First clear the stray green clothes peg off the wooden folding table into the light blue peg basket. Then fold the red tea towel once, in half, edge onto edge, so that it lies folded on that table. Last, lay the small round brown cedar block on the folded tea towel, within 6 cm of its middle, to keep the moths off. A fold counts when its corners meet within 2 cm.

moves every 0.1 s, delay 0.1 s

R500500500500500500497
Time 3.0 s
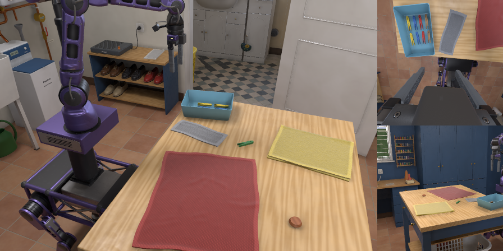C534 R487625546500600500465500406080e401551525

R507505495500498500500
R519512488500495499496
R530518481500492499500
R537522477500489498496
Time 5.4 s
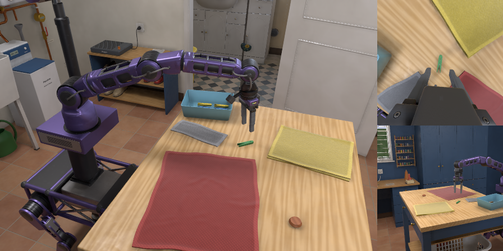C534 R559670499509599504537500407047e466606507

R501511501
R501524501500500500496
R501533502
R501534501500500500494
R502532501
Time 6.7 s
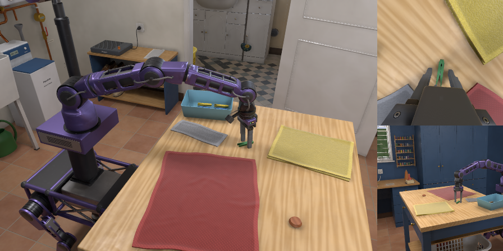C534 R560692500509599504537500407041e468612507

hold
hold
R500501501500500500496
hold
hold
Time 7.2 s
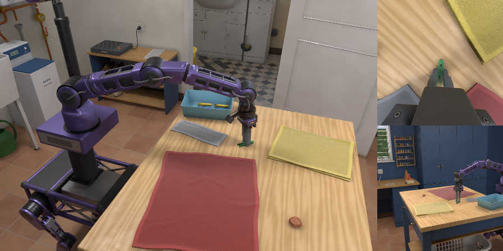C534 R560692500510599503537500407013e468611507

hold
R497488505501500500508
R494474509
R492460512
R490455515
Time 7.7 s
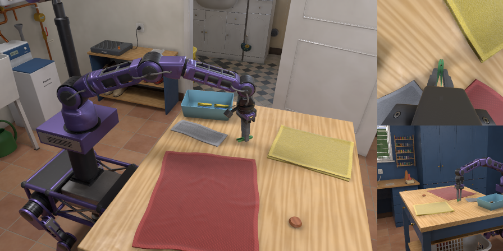C534 R558685502510599504537500407013e466607508

R487454520500502500500
R484458525500504501500
R481468533500507501500
R478477540500509500500
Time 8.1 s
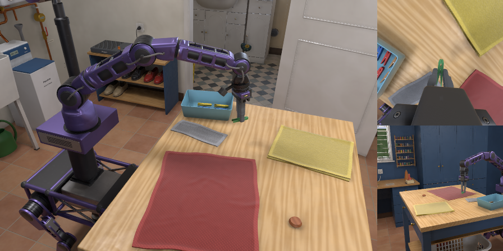C534 R551665514510599504532500405013e458589514

R476487544500511500500
R475494545500513501500
R475499546500513501500
R474499547500513500500
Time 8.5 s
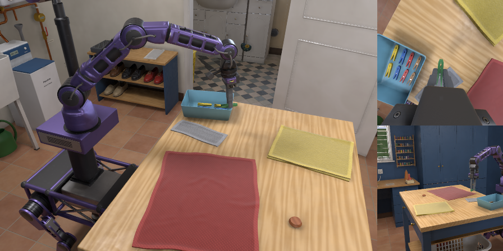C534 R542662531510599502516500401013e451580521

R475499546500514500500
R475499545500514501500
R475500546500513501500
R475501545500513500500
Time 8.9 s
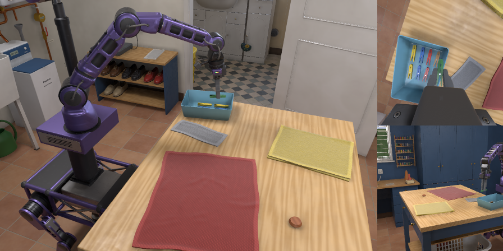C534 R531661551510599500496500400013e443573532

R478507539500511500500
R482514532500508501500
R489519521
R495520510501502500500
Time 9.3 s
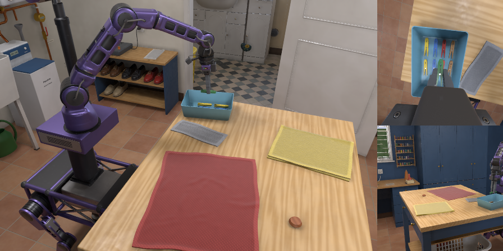C534 R523665567510599498482500402013e438570540

R499514503
hold
R500499500
hold
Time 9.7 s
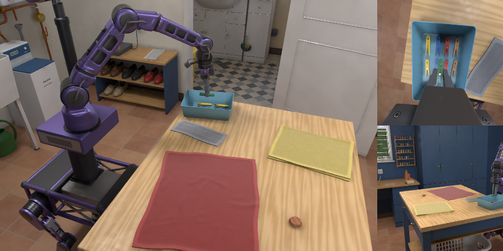C534 R522670568510599498481500402013e439572541

hold
hold
R510504504499499500500
R518510507
R516522507500499500500
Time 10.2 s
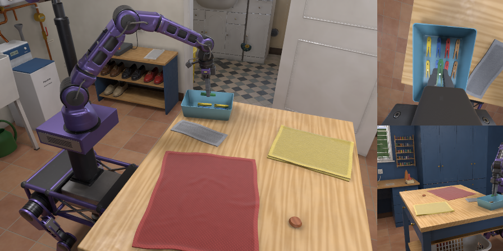C534 R525671569510599498482500402013e440573542

R509529504
R504531502
R502528500
R500522500
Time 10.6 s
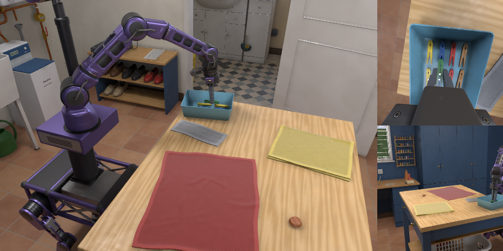C534 R528682571510599498482500402013e447580544

R500517500500500500511
R500509500
hold
R500500500
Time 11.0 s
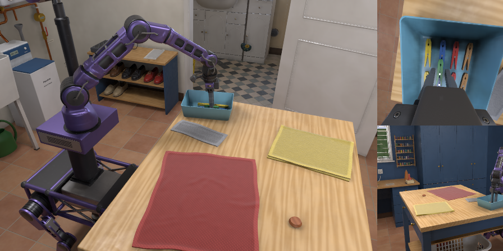C534 R528688570510599498483500402024e449583545

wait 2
R500485500
R500468500
R500453500
R498450497
